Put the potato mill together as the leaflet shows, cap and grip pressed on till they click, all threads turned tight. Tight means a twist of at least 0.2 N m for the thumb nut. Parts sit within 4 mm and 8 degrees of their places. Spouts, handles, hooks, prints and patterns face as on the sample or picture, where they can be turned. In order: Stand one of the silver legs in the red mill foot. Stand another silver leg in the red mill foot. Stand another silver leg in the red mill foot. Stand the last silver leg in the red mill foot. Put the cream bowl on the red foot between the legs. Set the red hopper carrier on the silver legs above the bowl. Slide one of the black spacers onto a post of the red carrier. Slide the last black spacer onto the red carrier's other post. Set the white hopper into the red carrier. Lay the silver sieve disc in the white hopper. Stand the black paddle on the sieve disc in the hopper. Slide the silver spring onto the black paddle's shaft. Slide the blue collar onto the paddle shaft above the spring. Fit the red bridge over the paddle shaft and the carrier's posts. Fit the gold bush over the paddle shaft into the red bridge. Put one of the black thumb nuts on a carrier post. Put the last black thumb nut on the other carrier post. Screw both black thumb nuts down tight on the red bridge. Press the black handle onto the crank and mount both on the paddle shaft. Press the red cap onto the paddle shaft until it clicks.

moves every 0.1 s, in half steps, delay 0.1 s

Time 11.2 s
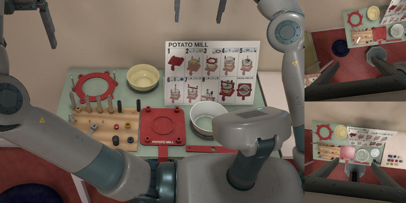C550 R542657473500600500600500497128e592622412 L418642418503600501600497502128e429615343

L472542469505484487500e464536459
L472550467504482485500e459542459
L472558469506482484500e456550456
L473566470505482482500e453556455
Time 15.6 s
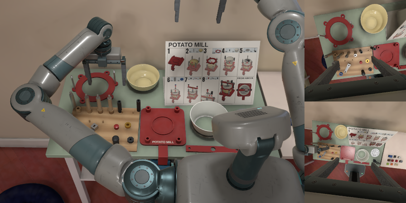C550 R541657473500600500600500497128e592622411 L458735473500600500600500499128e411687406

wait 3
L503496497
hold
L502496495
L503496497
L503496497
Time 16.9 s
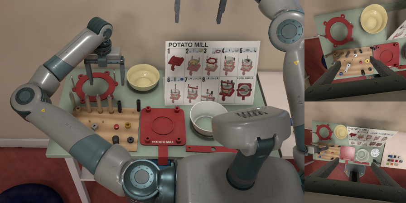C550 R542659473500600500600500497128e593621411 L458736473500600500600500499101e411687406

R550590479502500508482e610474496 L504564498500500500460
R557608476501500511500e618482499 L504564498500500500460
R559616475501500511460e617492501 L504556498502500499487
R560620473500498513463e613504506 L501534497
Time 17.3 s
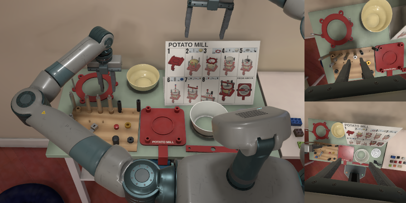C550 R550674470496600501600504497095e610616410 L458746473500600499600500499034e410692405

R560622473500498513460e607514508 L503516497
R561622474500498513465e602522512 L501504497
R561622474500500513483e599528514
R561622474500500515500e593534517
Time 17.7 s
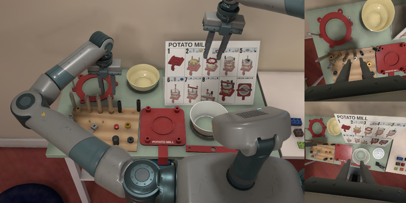C550 R560695466489599501599511498026e629617410 L458749473501600500600499499034e409694404

R561622474500500515500e589540516
R561622474500498515500e592554524
R559622475500498513500e597570528
R559622475500498513500e593578530
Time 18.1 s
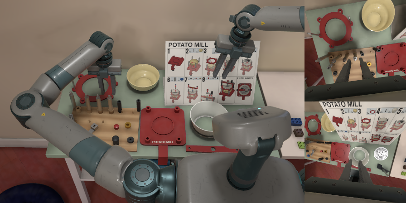C550 R569716463481598501598519498026e646623412 L458750473501600500600499499034e409694404

R559622475500500513500e596590531
R559622475499500512500e596602531
R557624476501500511500e594610527
R555622477500500509500e585612523
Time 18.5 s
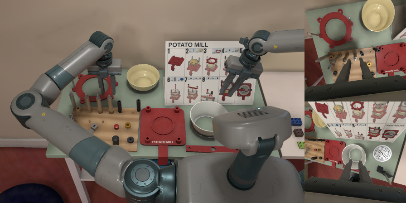C550 R579737459474596500596526498026e662637416 L458750473501600500600499499034e409694404

R554618478502500508500e578612517
R544602482501500506500e563602513
R533580485e549588511
R520550491
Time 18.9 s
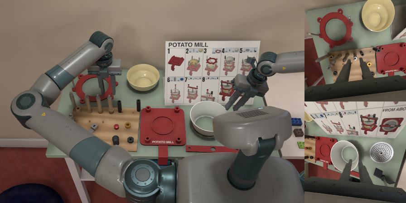C550 R587756456469595501595531498026e676655419 L458750473501600500600499499034e409694404

hold
hold
hold
hold
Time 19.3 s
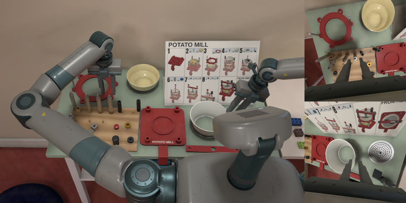C550 R589761455469595501595531498026e680662420 L458750473501600500600499499034e409694404

hold
hold
hold
R504496498
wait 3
L502514499
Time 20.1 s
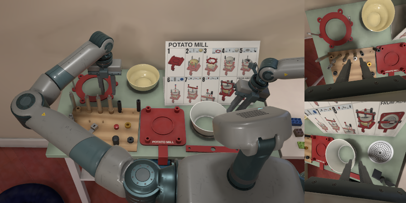C550 R589760455469595501595531498026e680662419 L458750473501600500600499499034e409694404

R501500497 L502534499499502503500
L501556497
L501568497
L501564497500500500500
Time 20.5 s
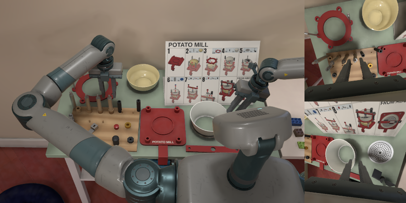C550 R589760455469595501595531498026e680662420 L459756473500600500600500498034e409695404

L501552497
L501530497
hold
hold
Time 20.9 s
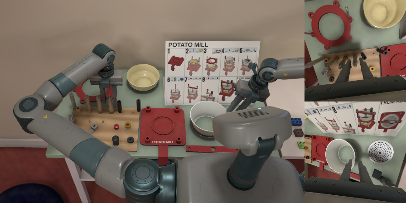C550 R589760455469595501595531498026e680662420 L458764473500600500600500498034e409699404

L502498499500500500474
hold
hold
hold
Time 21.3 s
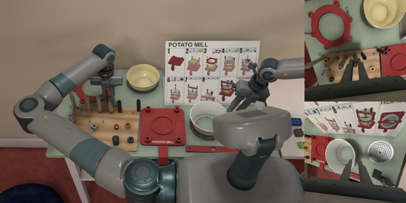C550 R589760455469595501595531498026e680662420 L458764473500600500600500498016e409700404

L501498497
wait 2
L501476497
L503450497
L506412499
L513386499e511454515
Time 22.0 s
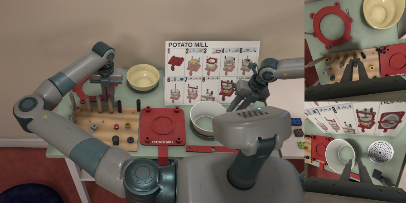C550 R589760455469595501595531498026e680662420 L458760473500600500600500498016e409699404

L530372499
L552370498
L581390500
L606414500
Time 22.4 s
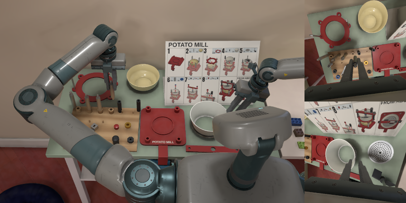C550 R589760455469595501595531498026e680662420 L464740473500600500600500498016e412691407

L626448502
L637478501e571478573
L641506501e575488573
L641524501e580500573
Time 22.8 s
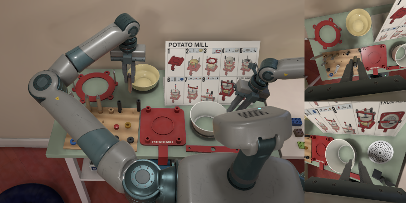C550 R589761455469595501595531498026e680662420 L484732474499600500600501498016e421685418

L639540500e583510572
L635550502e584516567
L631560502
L628566501
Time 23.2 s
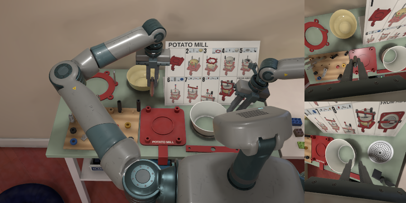C550 R589761455469595501595531498026e680662420 L507739475499600499600501498016e435686430

L621572500
L613574501
L590568500
L565558499
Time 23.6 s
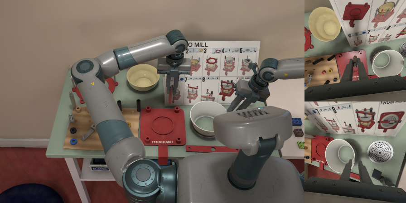C550 R589760455469595501595531498026e680661420 L527751475499600499600501498016e449691439

L536536497
L516516497
hold
hold
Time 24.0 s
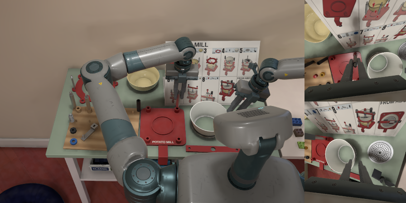C550 R589760455469595501595531498026e680661420 L534757475500600500600500498016e456695442

R499498498
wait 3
L497498499
hold
hold
L499500498
L499504498
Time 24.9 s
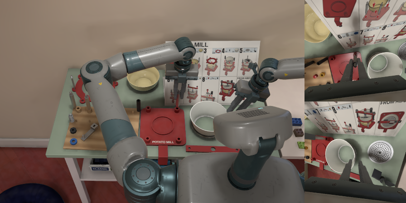C550 R589760455469595501595531498026e680661420 L534757475500600500600500498016e456696442

L499508498
L499510498
L499510498
L499510498
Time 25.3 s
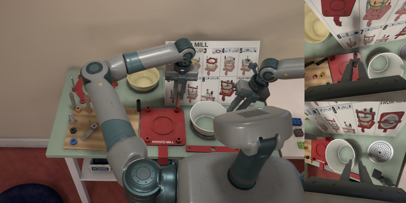C550 R589760455469595501595531498026e680661420 L534759475500600500600500498016e456696442

L499510498
L499512498
L499512498
L499510498
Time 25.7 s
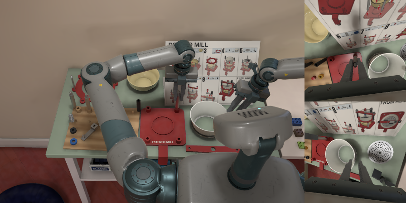C550 R589760455469595501595531498026e680661420 L534761475500600500600500498016e456698442

L499510498
L501510497
L501508497
hold
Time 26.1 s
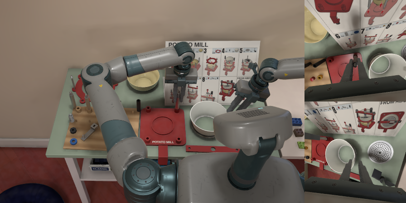C550 R589760455469595501595531498026e680661420 L534763475500600500600500498016e455699442

L499500498
hold
hold
L499498498500500500518
hold
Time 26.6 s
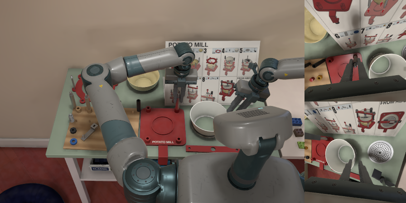C550 R589760455469595501595531498026e680661420 L534764475500600500600500498019e456699442

hold
hold
L499486498
Re499504503 L499466498e503476501
L495434498
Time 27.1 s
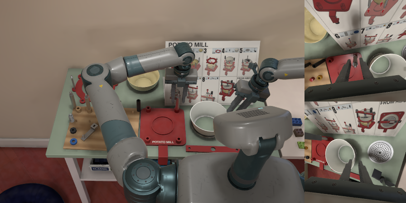C550 R589760455469595501595531498026e680661420 L534763475500600499600500498034e456699442

L490402498
L477378497
L461368496
L438374495
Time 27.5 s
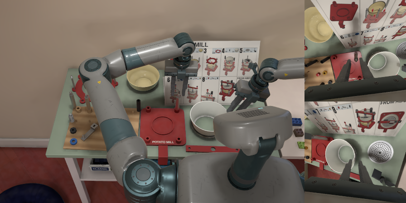C550 R589760455469595501595531498026e680662420 L532750475500600500600500498034e455691442

L416388494e449440466
L395410496e431434450
L377434495e418448441
L365460494e412476437
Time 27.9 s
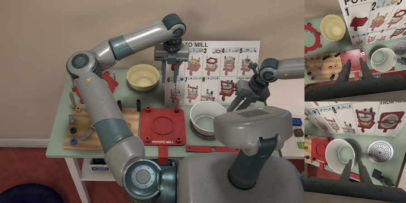C550 R589760455469595501595531498026e680662420 L520731475500600500600500498034e446680436

L359484494e412502437
L357504495e413518434
L357518495e416526433
L359530494e420532431
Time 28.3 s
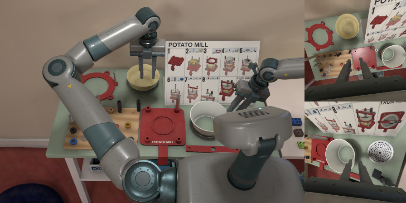C550 R589760455469595501595531498026e680662420 L497726475500600500600500498034e430678425

L362538493e427534432
L365548494
L368554495
L372560495
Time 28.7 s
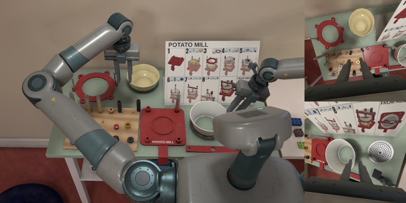C550 R589760455469595501595531498026e680662419 L473733474500600499600500498034e417683413

L377566495
L395564496
L417558496
L447544496
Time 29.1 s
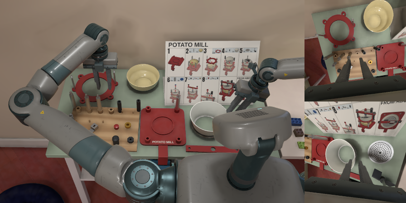C550 R589760455469595501595531498026e680662419 L452743474500600499600500498034e408690403

L475524498
hold
hold
hold
